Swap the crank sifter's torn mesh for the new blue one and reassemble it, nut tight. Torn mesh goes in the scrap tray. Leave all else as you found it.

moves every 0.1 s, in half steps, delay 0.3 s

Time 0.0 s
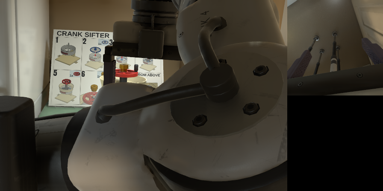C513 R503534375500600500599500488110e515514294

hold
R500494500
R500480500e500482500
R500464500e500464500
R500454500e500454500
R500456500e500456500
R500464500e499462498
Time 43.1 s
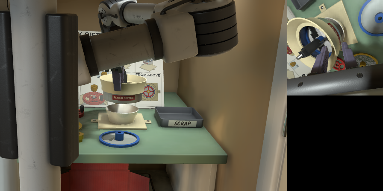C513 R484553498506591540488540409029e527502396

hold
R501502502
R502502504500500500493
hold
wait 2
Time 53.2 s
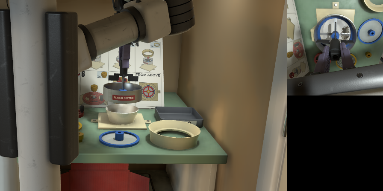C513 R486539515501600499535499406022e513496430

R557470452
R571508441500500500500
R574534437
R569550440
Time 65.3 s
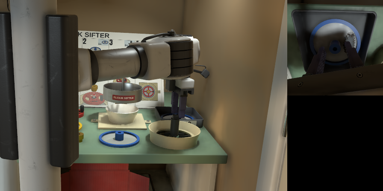C513 R533578525501600501535501406042e516521435

R452426448498500501500
R442446435
R431466427499500503500
R427484422
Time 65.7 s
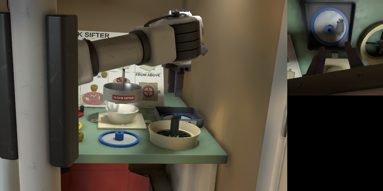C513 R527560518502600502535501406042e518511429

R427494422e519482433
R426502420e514482438
R426506420
R427518422499500503500
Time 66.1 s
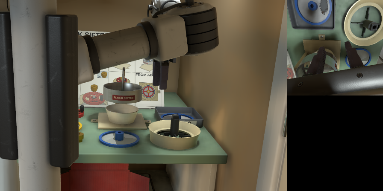C513 R513553503502600501535501406042e523504415

R431532427
R436552433497500504500
R446566444
R463572460
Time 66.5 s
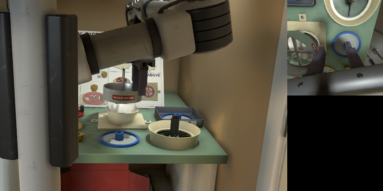C513 R497555486501600501535501407042e526502402

R478562477
R489538492
R496514497
hold
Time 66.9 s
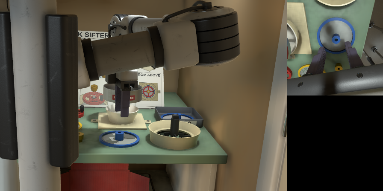C513 R488569476500600500535500406042e528506395

hold
R503526501
R504552503498500501500
R503558501
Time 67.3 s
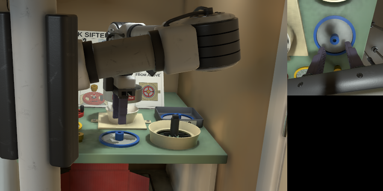C513 R487572475500600500535500406042e528508395

R503544501
R500524500
hold
hold
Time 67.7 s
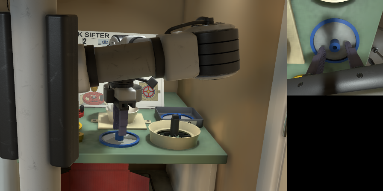C513 R488581475500600499535499406042e529512396

R500500500499500498460
R500500500499500498460
R500500500500500500460
hold
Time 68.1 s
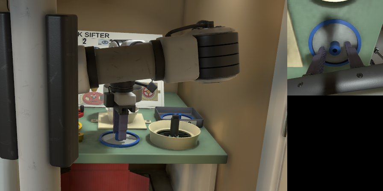C513 R488583476500600499535499406042e529514397

R500500500500500500463
hold
hold
hold
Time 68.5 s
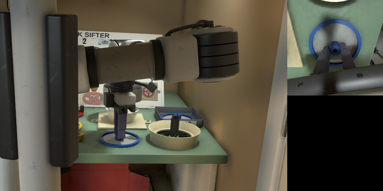C513 R488583476500600499535499406023e529513397

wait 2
R501468502
R501434506
R502410513
R500402518
R500398522
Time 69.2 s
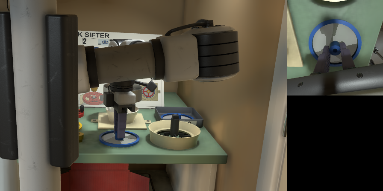C513 R488581476500600499535499406022e529512397

R499398525
R499398525
R500400527
R500404538
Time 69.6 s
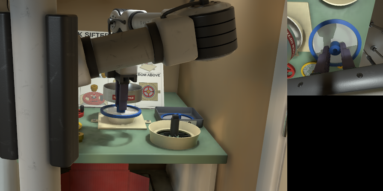C513 R488561479500600499535499406022e527503398

R499412549
R497434571
R497460590
R498488601501500497500
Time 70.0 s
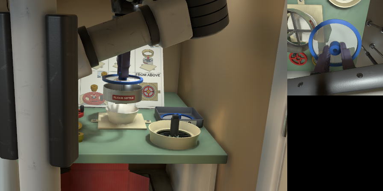C513 R487540485500600499535499406022e523494404

R497510599
R498528579
R499536554
R502528526
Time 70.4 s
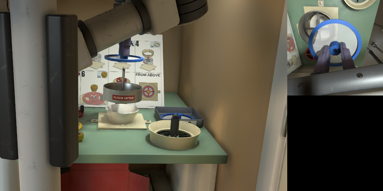C513 R487530503500600498536498407022e516490420

R500512509
hold
R499500498502500499500
hold
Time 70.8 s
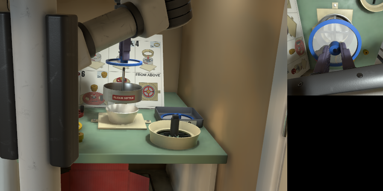C513 R486535515501600499535499407022e512494430

hold
R501512502
R501526502499500503500
R500540500
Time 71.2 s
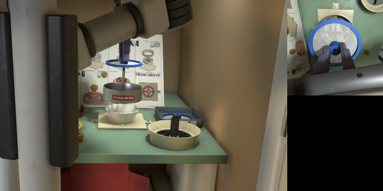C513 R486536515501600500536500407022e512494430

R502548499
R500566500
R500580500
R500574500
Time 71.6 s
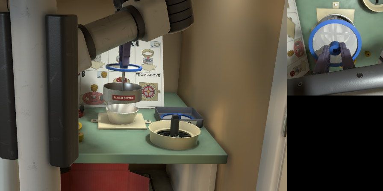C513 R486540515500600500535500406022e513496430

R500558500
R500542500
R499532498
R500516500
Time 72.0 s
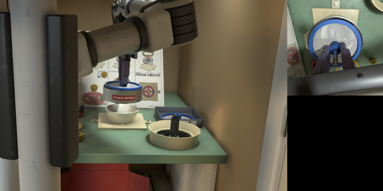C513 R486555515500600499535499406022e516503430

R500504500
R500502500
hold
R500502500500500500520
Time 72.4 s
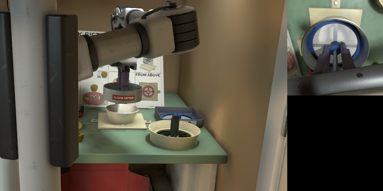C513 R486562515500600500535500406022e517506430

hold
hold
hold
hold
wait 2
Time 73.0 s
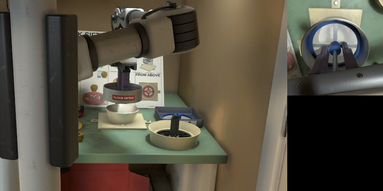C513 R486562515500600500535500406036e517506430

hold
R500468500
R500436500
R498410501
R500402500
R507398497
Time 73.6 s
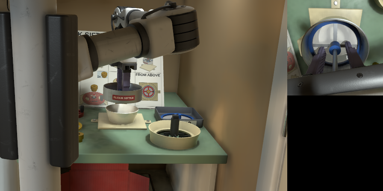C513 R487560515500600500535500406042e516505430

R520406486
R542442464e508468461
R564484444
R576518436
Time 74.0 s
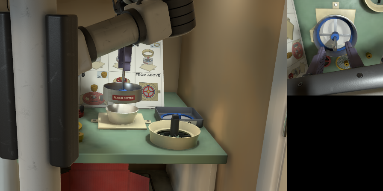C513 R487540515500600500535500407042e513496430

R574536437
R569548440497500499500
R568554443
R566558443
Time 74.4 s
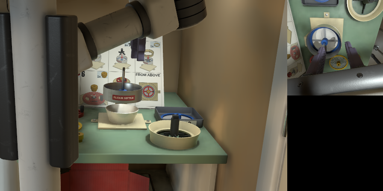C513 R499534505500600500535500406042e518493418

R566560443
R562562445
R558562450
R542562464
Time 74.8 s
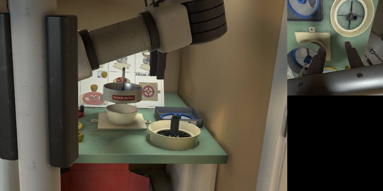C513 R513545492500600499535499407042e524499404

R523556480
R509536491
hold
hold
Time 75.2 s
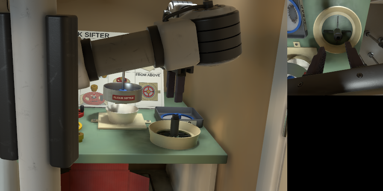C513 R525558482500600499535499406042e528506393

hold
R498530501
R497558499
R499562498
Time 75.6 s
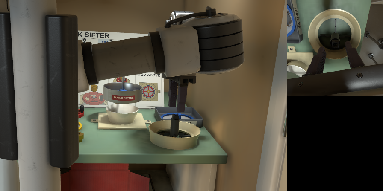C513 R526563481500600499535499406042e529509391

R499546498
R499526498
R500510500
hold
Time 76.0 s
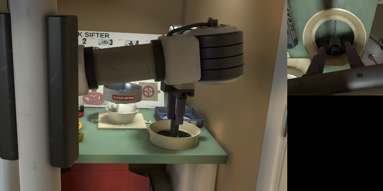C513 R526573481500600499535499406042e530513391

R500498500498500501460
R500498500498500501460
R500500500500500500460
hold
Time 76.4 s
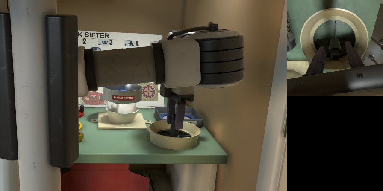C513 R526575481500600499535499406042e530514391

R500500500500500500460
hold
hold
hold
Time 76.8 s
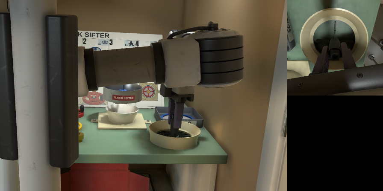C513 R526575481500600499535499406023e530514391

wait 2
R500468500
R501434502
R496408506
R486402511
R468406526
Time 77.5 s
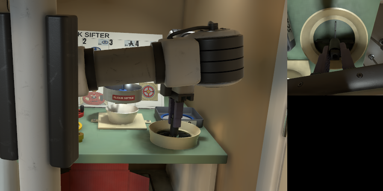C513 R526573481500600498535498406022e530513391

R455414540
R444424549
R439430554
R438432555502500499500
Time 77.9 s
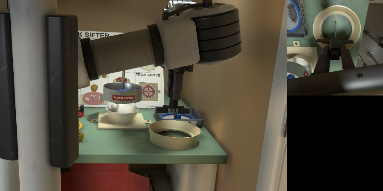C513 R523553483500600499535498406022e527504395

R438432555
R436436556
R431444560
R426458563
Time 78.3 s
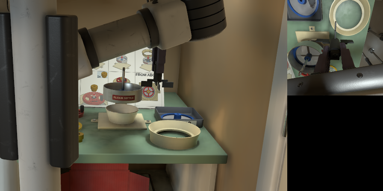C513 R510538494500600499535498407022e522496407

R426474563
R440500551
R460520537
R480520519
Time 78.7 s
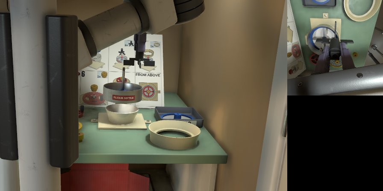C513 R496526507501600499535499407022e514489422

hold
hold
R500500500
R500504500
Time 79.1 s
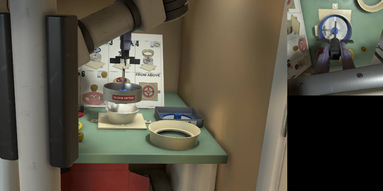C513 R486527515501600499535499406022e509490431

R500522500
R499538498
R500542500
R500538500
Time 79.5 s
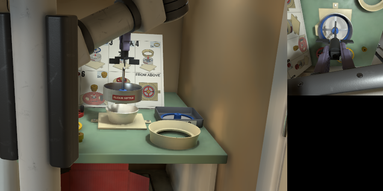C513 R486528515501600499536499407022e509490431

R500548500
R500562500501500502500e513522496
R500564500
R499556498
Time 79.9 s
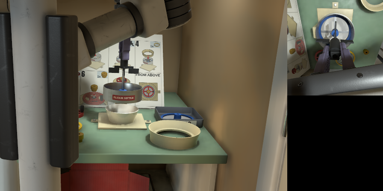C513 R486536515501600499535499406022e511494431

R500544500
R500534500
R500518500
hold
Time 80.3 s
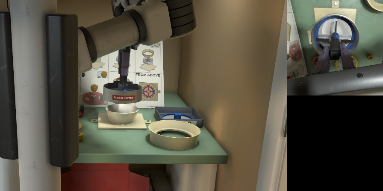C513 R486548515500600499535499406022e514499430

hold
R500504500500500500520
hold
hold
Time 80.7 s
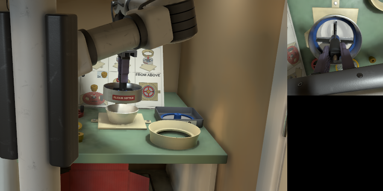C513 R486552515500600499535499406022e515501430

hold
hold
hold
hold
R500498500
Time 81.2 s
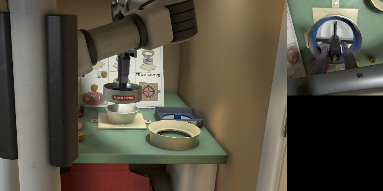C513 R486553515500600499535500406036e515501430

hold
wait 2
R500466500
R502430499
R507404492502502499500
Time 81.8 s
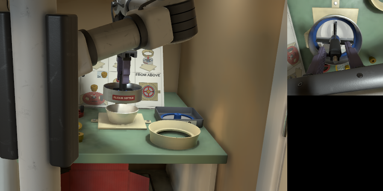C513 R486553515500600499535499406042e515501430

R515406480504506500488
R535436452511514499500
R553478425515520499500
R561514415517522498500
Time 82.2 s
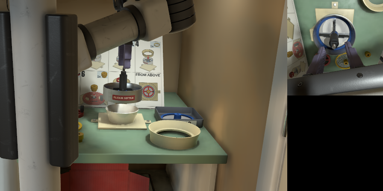C513 R487538514500600500534500406042e513495429

R557536417518520500500
R552554424518520500500
R549564427516518501500
R546570431514518502500
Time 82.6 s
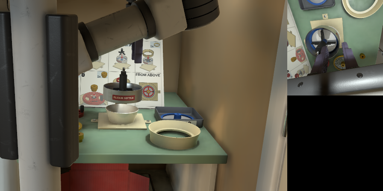C513 R498535499502599511521511403030e520492410

R546572431514518502500
R547574433515516504500
R547574433517516503500
R545574433515516504500
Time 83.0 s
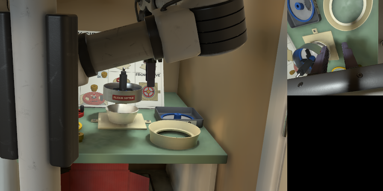C513 R508548483504597523507523403030e527500385

R544570434515516504500
R539562443512514503500
R531550454510512502500
R516528474505506502500
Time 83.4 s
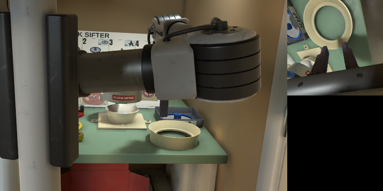C513 R518564469505594534495534406030e527513362

hold
R502500499
hold
R501504502
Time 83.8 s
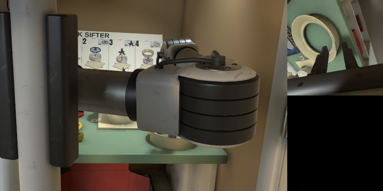C513 R523573461506592540489540409030e522522348

R502520508
R505538515
R505542515499500503500
R503536514
R500520509
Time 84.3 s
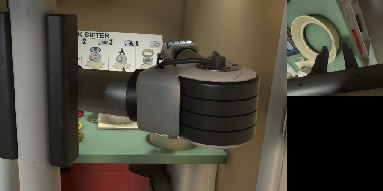C513 R523574462506592539489540409030e523523349

hold
hold
R500498500500500500493
hold
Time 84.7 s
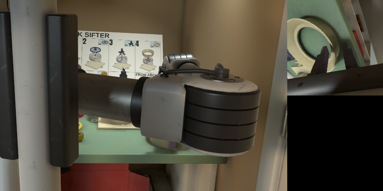C513 R524582465504592539488539409030e524526352

hold
hold
R500500500500500500493
hold
R500500500500500500494
